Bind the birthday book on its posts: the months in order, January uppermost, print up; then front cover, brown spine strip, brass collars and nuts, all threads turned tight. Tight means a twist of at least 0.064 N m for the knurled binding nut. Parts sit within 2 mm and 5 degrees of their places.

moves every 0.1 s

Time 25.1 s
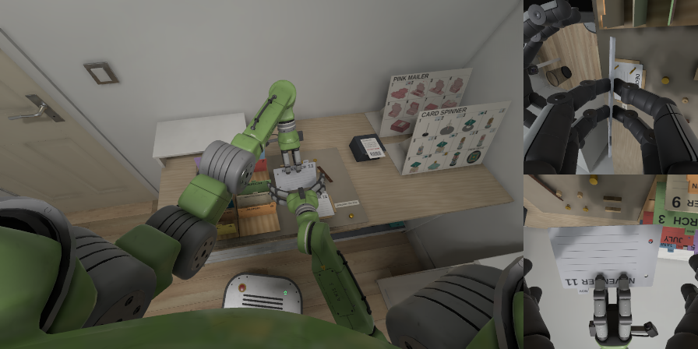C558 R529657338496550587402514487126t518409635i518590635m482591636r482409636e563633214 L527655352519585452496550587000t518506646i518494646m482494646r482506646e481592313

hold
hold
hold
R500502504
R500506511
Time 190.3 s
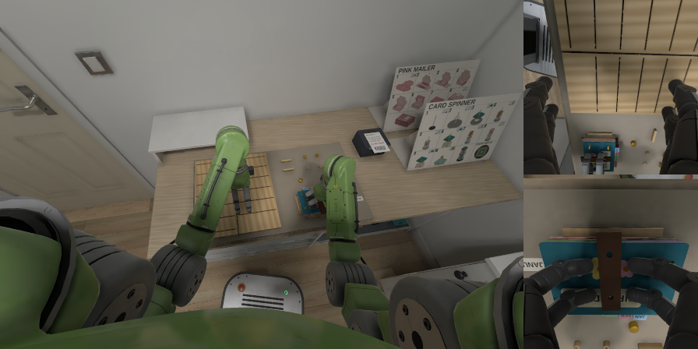C558 R558692336500600500402500481032t518476631i518524630m482524630r482476630e552637259 L482660333500600500483500599126t518574647i518425647m482426647r482574647e456616263

Rt500504500i500495500m500495500
Rt500503500i500495500m500495500r500505500
Rt500502500i500495500m500495500r500505500
Rt500502500i500495500m500495500r500505500
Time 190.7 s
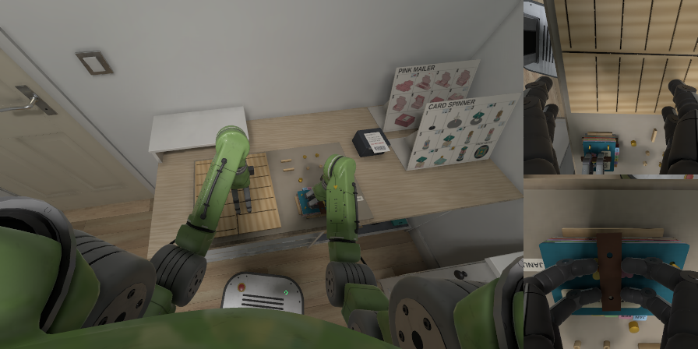C558 R558692336500600500402500481022t518480630i518518630m482518630r482482630e552637260 L482660334500600500483500599126t518574647i518425647m482426647r482574647e456616263

Rt500503500i500495500m500495500r500505500
Rt500504500i500501500m500501500r500499500
Rt500504500i500501500m500501500
Rt500500499i500497499m500497499r500503499
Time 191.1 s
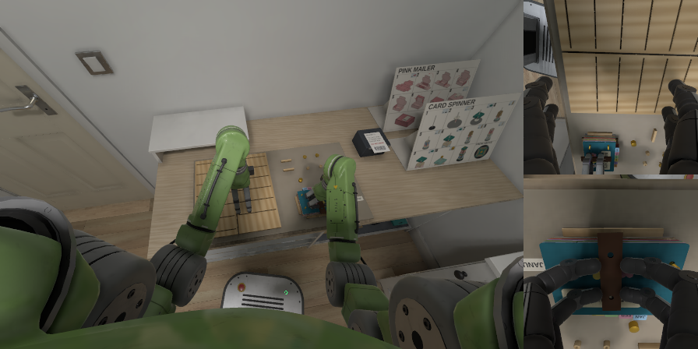C558 R558692336500600500402500481018t518483631i518518630m482518631r482482630e552637260 L482660334500600500483500599126t518574647i518425647m482426647r482574647e456616263

Rt500501498i500492497m500493497r500506497
hold
Rr500507498
Rt500503498m500493497r500508497
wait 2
Rt500503499
hold
R500500499
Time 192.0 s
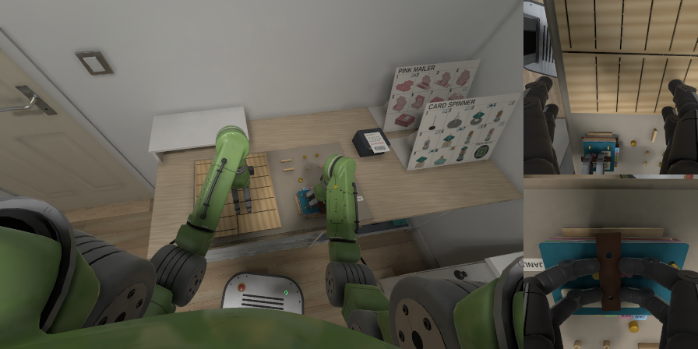C558 R558692336500600500402500481018t518482630i518516630m482516630r482482630e552637259 L482660334500600500483500599126t518574647i518425647m482426647r482574647e456616263

R500497499
R500492499
R498487500
R495485500
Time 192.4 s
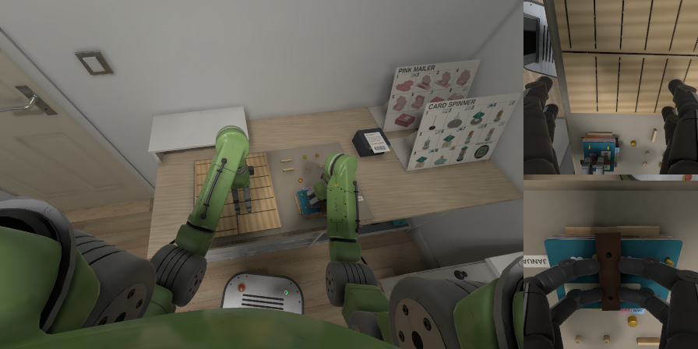C558 R557688336500600500402500481018t518482630i518516630m482516630r482482631e552636259 L482660334500600500483500599126t518574647i518425647m482426647r482574647e456616263

R483486503500501500500
R471488506500502500500
R471493507500502500500
R479497505
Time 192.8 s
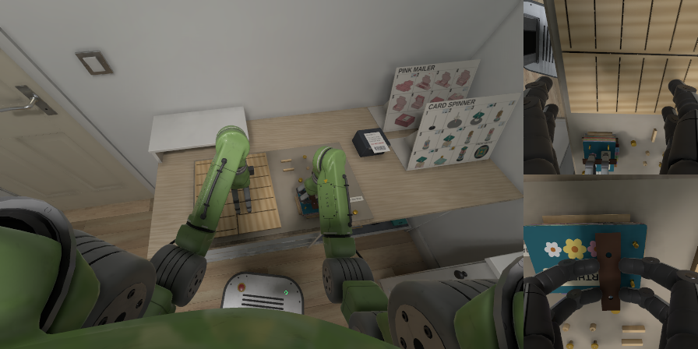C558 R548684338500600500401500483018t518482630i518516630m482516630r482482631e550635262 L482660334500600500483500599126t518574647i518425647m482426647r482574647e456616263

R489499502
hold
R500500499500501501500
R501499499
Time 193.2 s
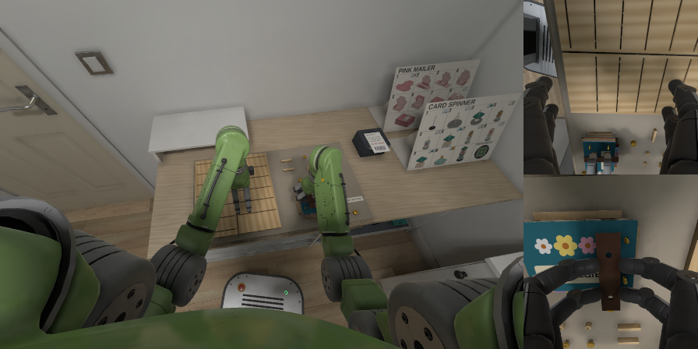C558 R546684339500600500401500484018t518482630i518516630m482516630r482482631e549635263 L482660334500600500483500599126t518574647i518425647m482426647r482574647e456616263

hold
hold
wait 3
R498501498500500499500
R497502497
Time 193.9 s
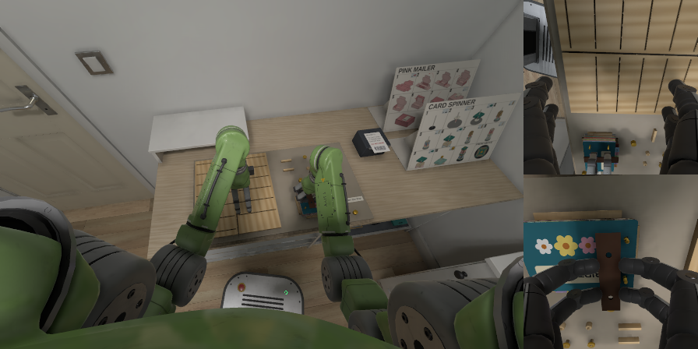C558 R546684339500600500401500484018t518482630i518516630m482516630r482482631e549635263 L482660334500600500483500599126t518574647i518425647m482426647r482574647e456616263

R494503495500500499500
R491504494501500499500i500494498m500494498r500509496
R490505493501500498500
R490505494
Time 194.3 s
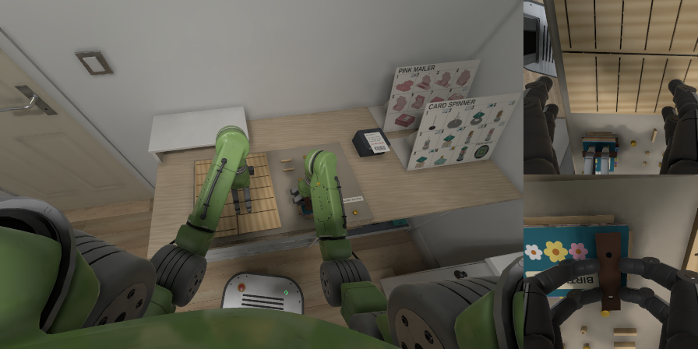C558 R543686337502600500401502484018t518482630i518516631m482516631r482482631e549636260 L482660334500600500483500599126t518574647i518425647m482426647r482574647e456616263

R493504496
R497503498
hold
hold
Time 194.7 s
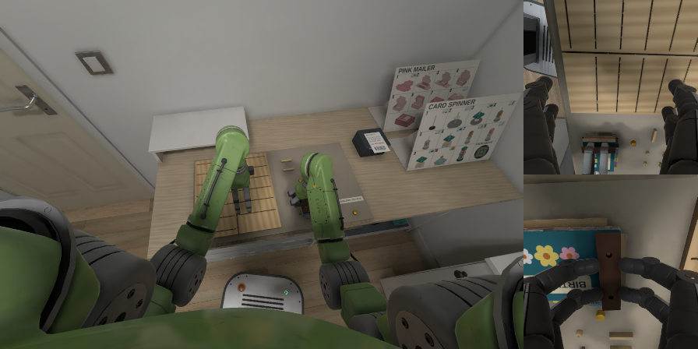C558 R541688336502600501401502484018t518482630i518516631m482517631r482482631e548636260 L482660334500600500483500599126t518574647i518425647m482426647r482574647e456616263

hold
R500500499
R501502499500500501500
R501505499
R501506500500500501500
